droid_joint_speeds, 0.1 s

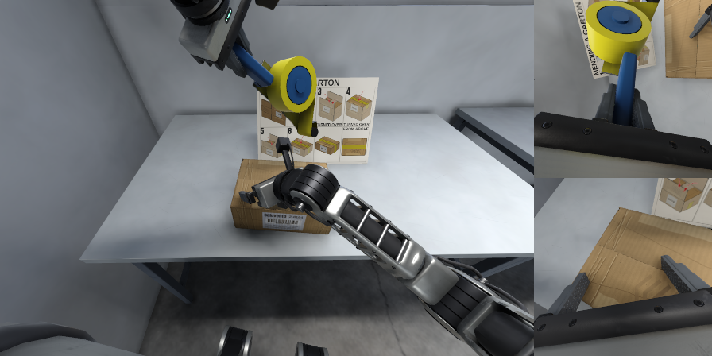R joints 38 13 -58 112 -159 74 28, 445 82 121, 54 51 -67, 68 -74 -1, 110. L joints 121 44 -93 112 -100 75 -38, 504 129 388, 68 -13 -72, -67 29 -68, 22. Torso joints 386. Base. Head 10 46. Camera 119 14 490, 69 12 -72, 18 -98 0

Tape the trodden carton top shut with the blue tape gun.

[0.00, 0.00, 0.00, 0.00, 0.00, 0.00, 0.00, 0.00, -0.08, -0.57, 0.02, -0.26, -0.03, -0.08, -0.64, 1.00, 0.000, 0.000, 0.000, 0.00, 0.00, 0.00]
